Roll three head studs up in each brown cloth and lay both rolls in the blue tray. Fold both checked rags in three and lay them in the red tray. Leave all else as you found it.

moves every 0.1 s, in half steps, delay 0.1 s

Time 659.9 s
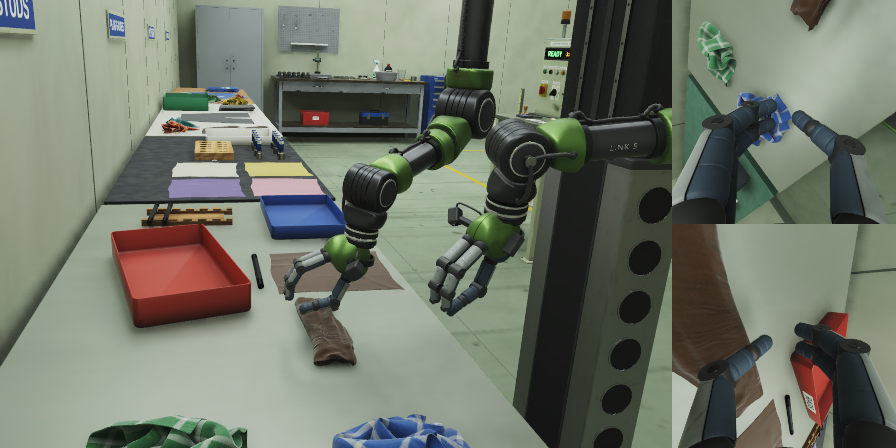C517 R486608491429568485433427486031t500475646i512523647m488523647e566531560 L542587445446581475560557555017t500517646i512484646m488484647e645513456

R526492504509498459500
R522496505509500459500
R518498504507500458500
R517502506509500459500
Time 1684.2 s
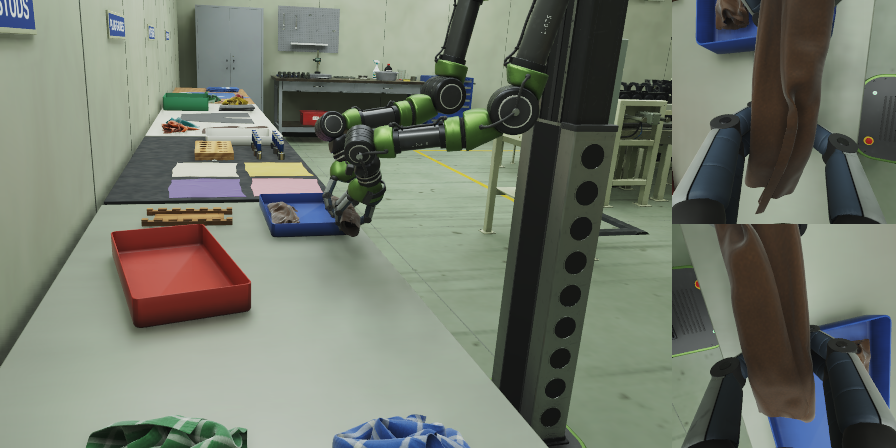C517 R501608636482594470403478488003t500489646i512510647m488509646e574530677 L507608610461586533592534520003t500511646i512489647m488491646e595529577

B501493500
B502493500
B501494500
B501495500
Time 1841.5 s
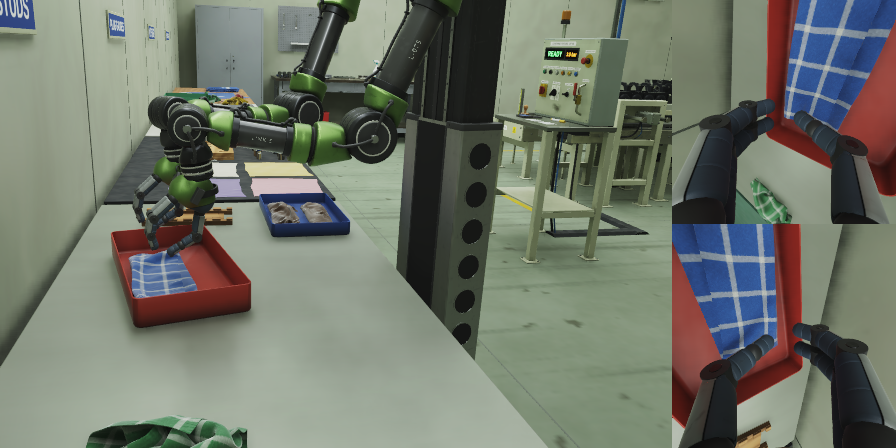C517 R398595560454586478422449463020t500480646i512518647m488518647e475541623 L418595517454586478578551537021t500520646i512482646m488482647e515541541

R509496511499500502500t500492500i500508500m500508500 L510496495t500504500i500495501m500495500
R520494523499502504500t500488500i500513500m500513500 L519496487499500502500
R532492542496502507500t500489500 L533494477i500496500
R544488557494504511500 L544494470499500504500
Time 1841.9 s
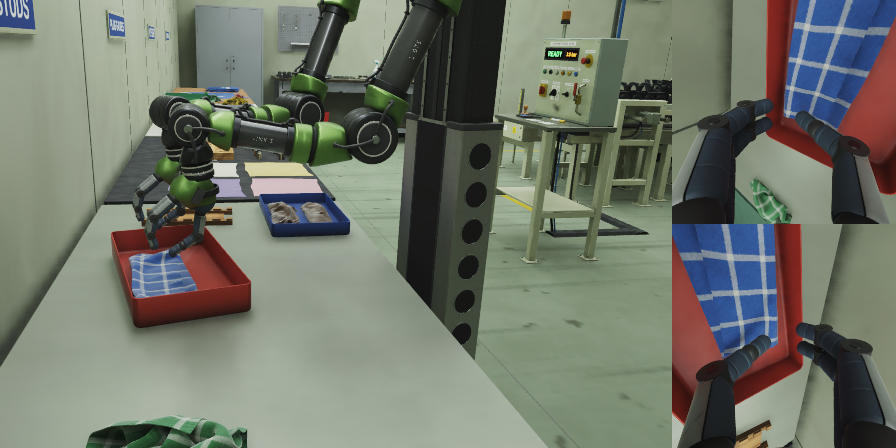C517 R399594561453586478423448463033t500474646i512524647m488524647e476541624 L419595517454586478578551537027t500522646i512479647m488479647e516542541

R551486568494504513500 L551492466
R555484571496504513500 L554492463499500504500
R556484571496504513500 L554490463499500504500
R556484571496506513500 L553492461497500503500
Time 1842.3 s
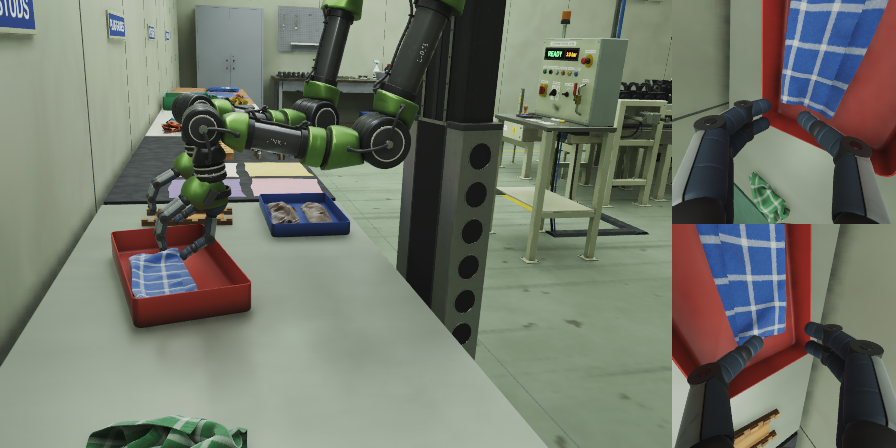C517 R406592570448582477425443466046t500468646i512531647m488531647e486546634 L426594512452585478577553536029t500524646i512477647m488477647e522544541

R556484571494506513500 L553492461497498503500
R554484573494506513500 L553492461497498503500
R554484573494504513500 L555494461499498504500
R556484573496504513500 L554492463499500504500
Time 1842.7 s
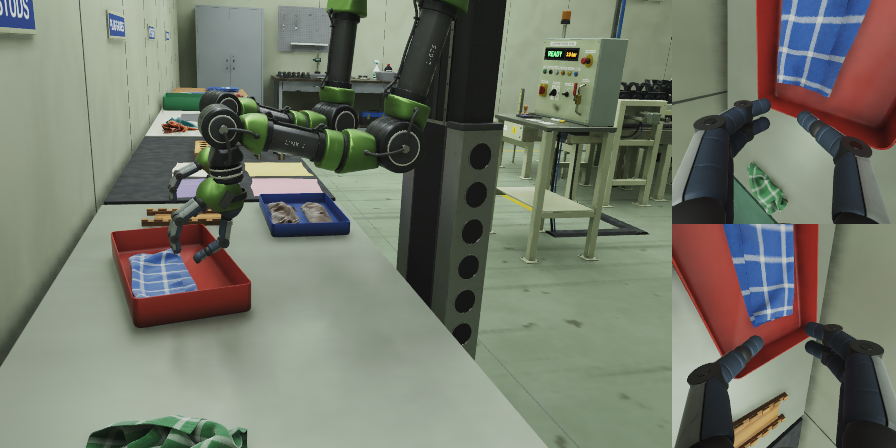C517 R414590581442577476428437470046t500468646i512531647m488531647e499548645 L434593505451584477576555536029t500524646i512477646m488477647e529546541

R556484571496504513500 L554492463499500504500
R555484571496504513500 L552492463497500503500
R548486560496504511500 L547494467
R539488549497504509500 L536494474
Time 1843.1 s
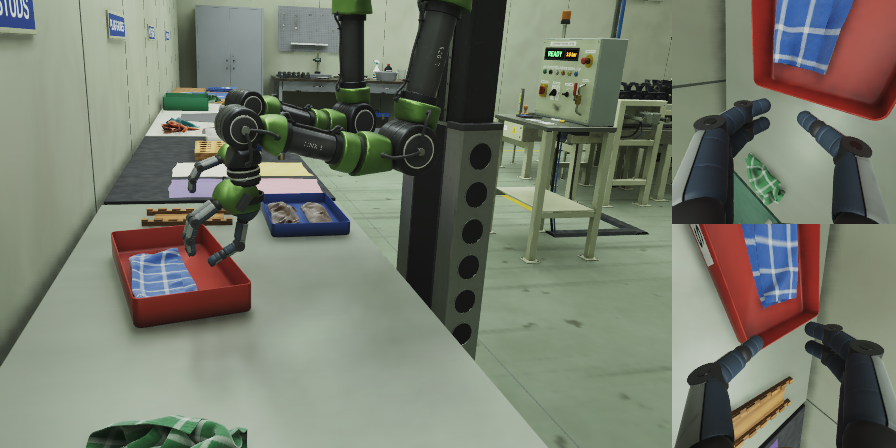C517 R422588592436573475432431473046t500468646i512531647m488531647e512548656 L442591499449583476575556536029t500524646i512477646m488477647e535547542

R523492531 L524496485499500502500
R513496517
hold
hold
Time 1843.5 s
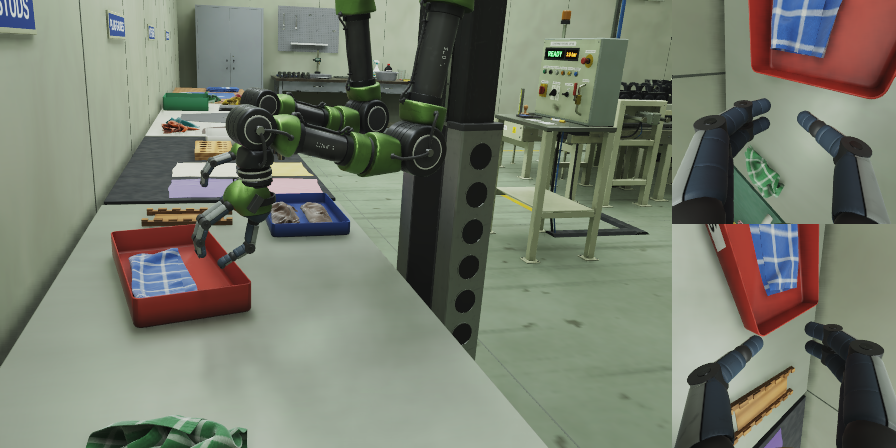C517 R427586598433570475435428475046t500468646i512531647m488531647e519546662 L446591496448582476574557535029t500524646i512477646m488477647e538547542

hold
hold
B500502500
B499507498
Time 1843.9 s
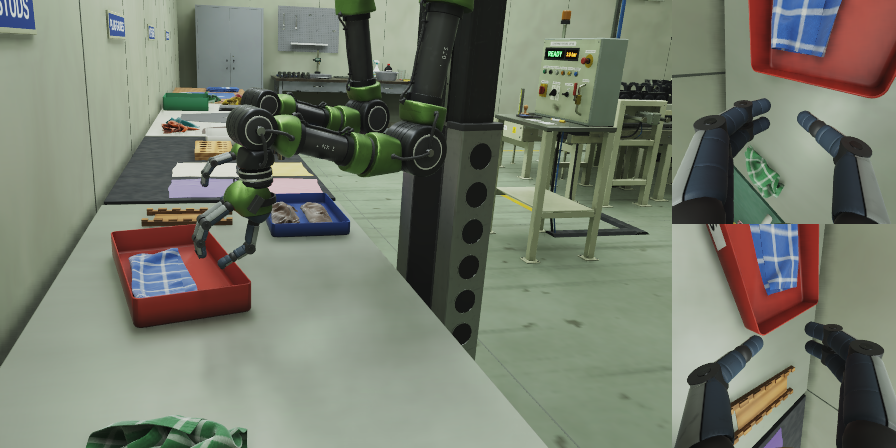C517 R427586598433570475435428476046t500468646i512531647m488531647e520546662 L447591496448582476574557535029t500524646i512477646m488477647e539548542

B498515496
R503498497 B498523495
B497531494
B496538492
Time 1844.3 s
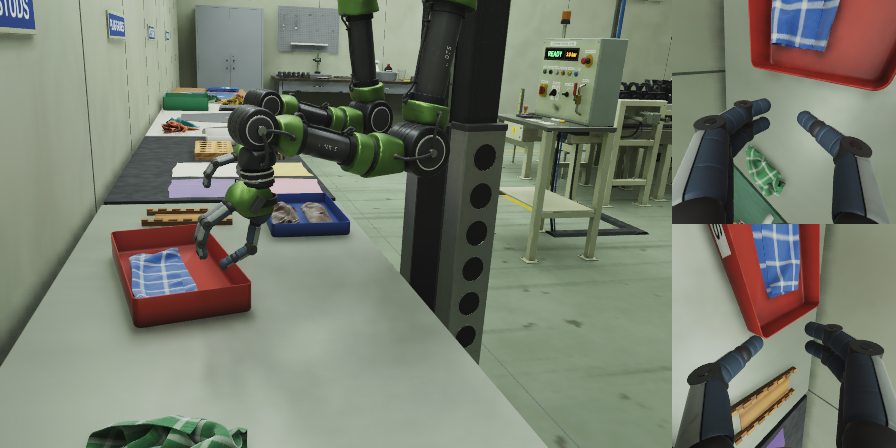C517 R430586594432570476434428476046t500468646i512531647m488531647e525546655 L449591492448582476574557534029t500524646i512477646m488477647e542548535

B495544490
B495550488
B495555487
B494560486
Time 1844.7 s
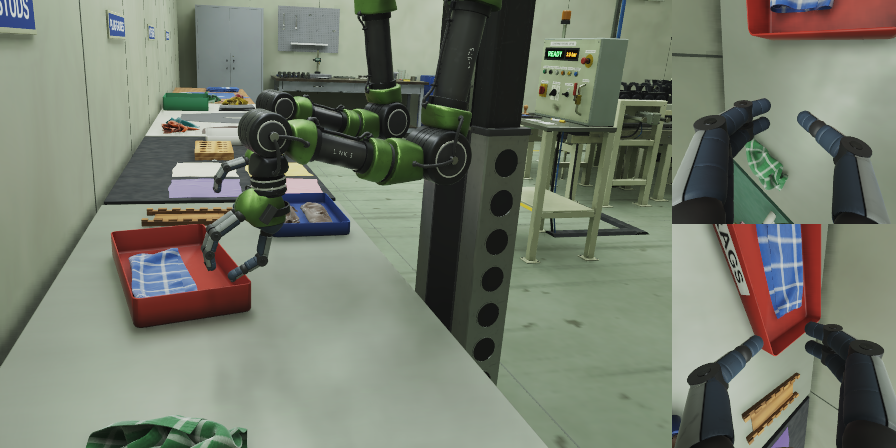C517 R439586583432570478434428478046t500468646i512531647m488531647e534546643 L455591480447582478575557533029t500524646i512477646m488477647e548548523

B494564485
B494567485
B494569484
B493571484
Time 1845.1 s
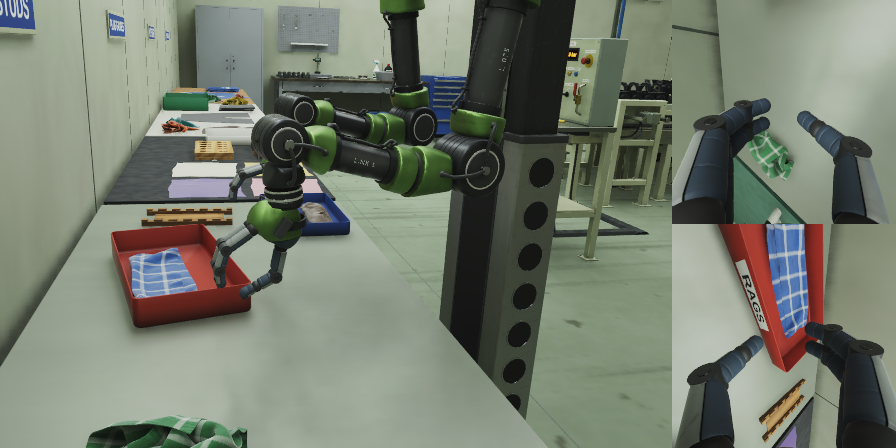C517 R453586562431570481433428481046t500468646i512531647m488531647e552546614 L464591458446582480577557529029t500524646i512477646m488477647e560548493

B493571483
B493570484
B493569484
B493567485
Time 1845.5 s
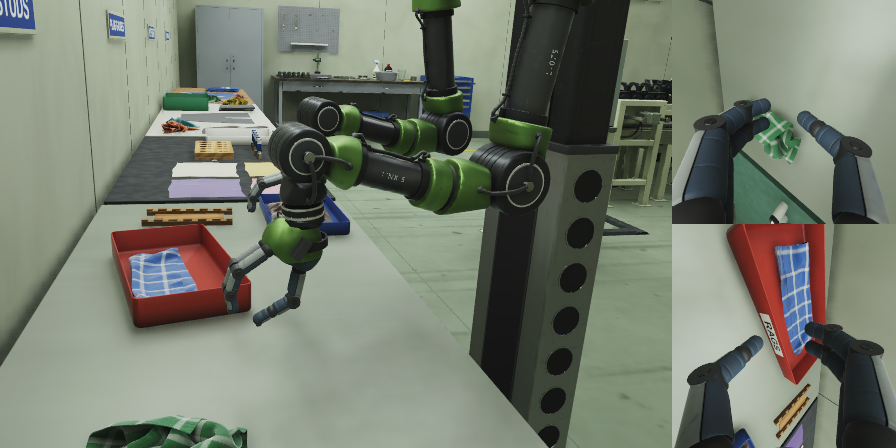C517 R464586543430570484432428484046t500468646i512531647m488531647e564546594 L471591438445582483578557526029t500524646i512477646m488477647e568548473

B494564485
B495559486
B495555488
B495549489
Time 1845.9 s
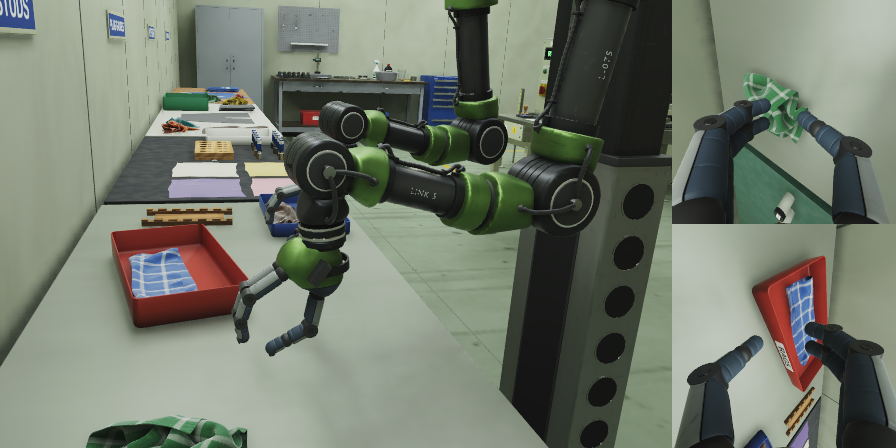C517 R476586522429570487432428487046t500468646i512531647m488531647e577546570 L478591418445582485579557522029t500524646i512477646m488477647e576548449

B495543490
B496536491
B497529493
B498522495
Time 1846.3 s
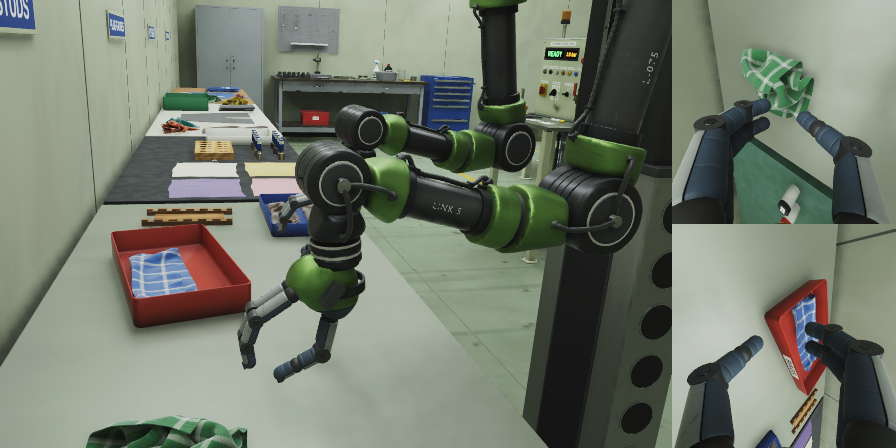C517 R483586507429570490431428489046t500468646i512531647m488531647e587546550 L482591403444582487580557520029t500524646i512477646m488477647e581548429

B498514497
hold
hold
hold
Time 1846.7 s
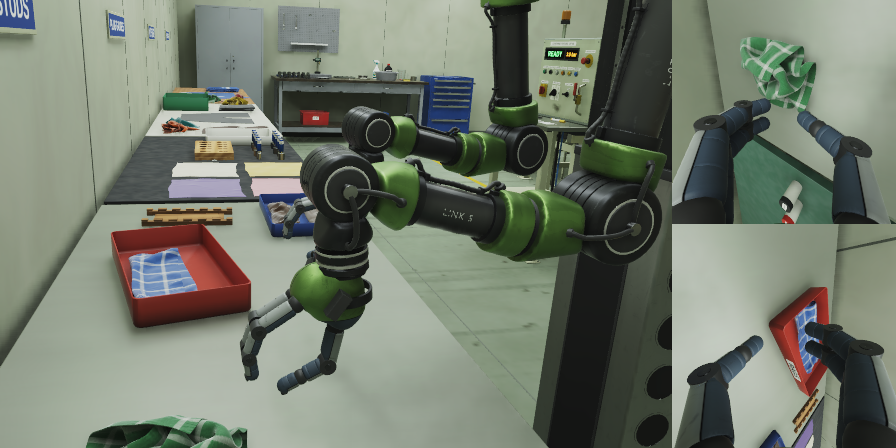C517 R485586503429570490431428490046t500468646i512531647m488531647e589546546 L483591399444582488580557519029t500524646i512477646m488477647e582548426

L499502502503494499500t500503500i500498500m500498500 B500500500
L499506496507488498500
L497510489511480497500
L496514486514474496500
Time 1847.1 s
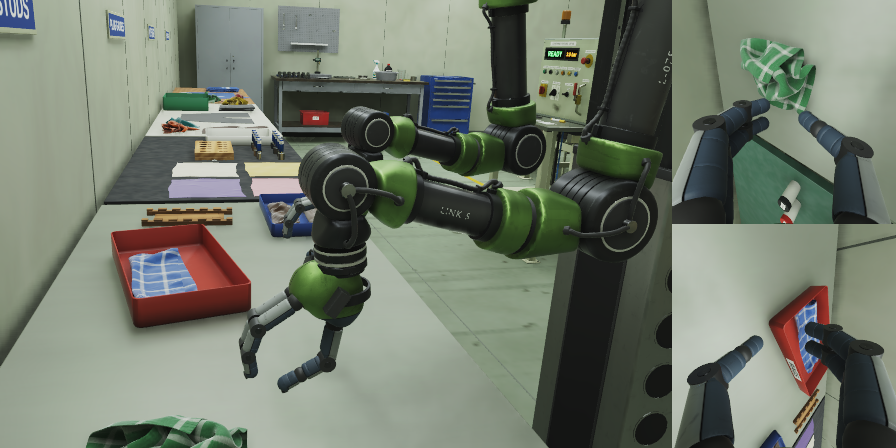C517 R485586504429570490431428490046t500468646i512531647m488531647e589546547 L483591400445583487579556523033t500526646i512476647m488476647e581547425

L494516487516468497500
L493518489516466495500
L495518490516466495500
L495518490516466495500
